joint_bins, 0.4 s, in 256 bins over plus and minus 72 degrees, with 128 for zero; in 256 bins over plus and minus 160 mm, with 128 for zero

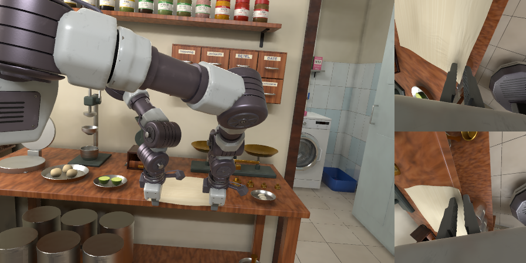R joints 80 18 -123 70 -23 -4 -169, 648 -60 -4, 36 35 -86, -62 -61 -50, 14. L joints 81 -6 -126 84 -78 -26 142, 512 79 -4, 36 36 -86, -61 -61 -51, 15. Torso joints 785. Camera -44 -641 438, 69 69 -20, 71 -70 8

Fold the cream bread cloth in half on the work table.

129 127 129 126 127 129 129 11 130 130 128 130 129 129 127 11 128
